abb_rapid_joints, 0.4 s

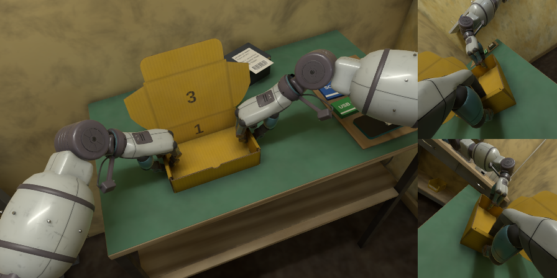R joints 77 36 -71 89 93 -50 -51, 729 -4 44, 14 15 -98, 5 99 15, 0, tips 22 48 151, 24 71 153, 9 55 80. L joints 48 43 -28 96 81 -66 -54, 705 226 39, 18 -10 -98, -28 95 -15, 0, tips 21 -42 152, 25 -69 153, 9 -57 78. Torso joints 510. Base. Camera 197 147 710, 64 -5 -77, -20 -97 -10
T_ROB_R: MoveAbsJ [77.4,35.6,-70.9,88.6,93.0,-50.4,-50.8], vmax, fine, tool0;
T_ROB_R: g_MoveTo 0.0;
T_ROB_R: Set_thumb [22.2,48.3,150.8];
T_ROB_R: Set_index [24.5,70.7,153.3];
T_ROB_R: Set_middle [9.1,55.3,79.9];
T_ROB_L: MoveAbsJ [47.8,43.1,-28.4,96.1,80.6,-66.4,-53.7], vmax, fine, tool0;
T_ROB_L: g_MoveTo 0.4;
T_ROB_L: Set_thumb [21.2,-42.1,151.9];
T_ROB_L: Set_index [24.8,-68.6,152.7];
T_ROB_L: Set_middle [8.8,-57.1,77.9];
Set_torso [509.9];
Set_base [0.0,0.0,0.0];

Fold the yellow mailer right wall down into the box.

T_ROB_R: MoveAbsJ [76.4,34.7,-71.1,86.9,92.7,-49.8,-52.1], vmax, fine, tool0;
T_ROB_R: Set_thumb [22.0,48.2,150.8];
T_ROB_R: Set_index [24.8,71.5,153.2];
T_ROB_R: Set_middle [9.1,54.5,79.6];
T_ROB_L: MoveAbsJ [47.8,42.8,-28.4,95.5,80.9,-66.2,-54.3], vmax, fine, tool0;
T_ROB_L: g_MoveTo 0.0;
T_ROB_L: Set_thumb [23.5,-50.9,150.0];
T_ROB_L: Set_index [25.1,-66.4,151.4];
T_ROB_L: Set_middle [8.8,-55.9,78.4];
Set_torso [507.7];
